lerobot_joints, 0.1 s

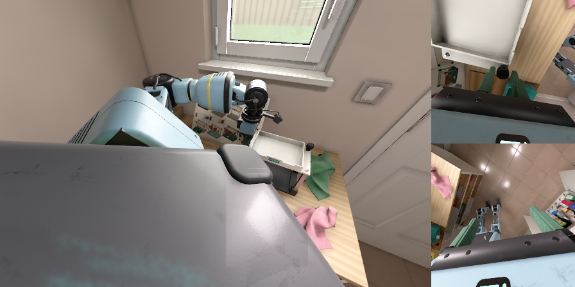R joints 149 58 -88 112 -55 113 -118, 350 -289 458, 1 1 -100, 0 -100 -1, 110. L joints 54 88 -33 120 -90 92 168, 359 450 194, 0 0 -100, -68 -73 0, 33. Torso joints 460. Base. Head 72 42. Camera 106 80 584, 23 71 -67, 95 -31 0
{"right_j1.pos": 149.5, "right_j2.pos": 58.4, "right_j3.pos": -88.0, "right_j4.pos": 112.3, "right_j5.pos": -55.1, "right_j6.pos": 113.2, "right_j7.pos": -118.3, "right_grip.pos": 100, "left_j1.pos": 54.2, "left_j2.pos": 88.3, "left_j3.pos": -32.8, "left_j4.pos": 120.5, "left_j5.pos": -90.5, "left_j6.pos": 92.0, "left_j7.pos": 168.2, "left_grip.pos": 30, "t1.pos": 460.1, "forward.pos": 0.0, "left.pos": 0.0, "turn_left.pos": 0.0, "pan.pos": 71.9, "tilt.pos": 41.8}

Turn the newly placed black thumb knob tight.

{"right_j1.pos": 149.5, "right_j2.pos": 58.5, "right_j3.pos": -88.0, "right_j4.pos": 112.3, "right_j5.pos": -55.1, "right_j6.pos": 113.2, "right_j7.pos": -118.3, "right_grip.pos": 100, "left_j1.pos": 54.2, "left_j2.pos": 88.3, "left_j3.pos": -32.8, "left_j4.pos": 120.5, "left_j5.pos": -90.5, "left_j6.pos": 92.0, "left_j7.pos": 167.7, "left_grip.pos": 13, "t1.pos": 460.2, "forward.pos": 0.2, "left.pos": 0.0, "turn_left.pos": 0.0, "pan.pos": 71.9, "tilt.pos": 41.8}
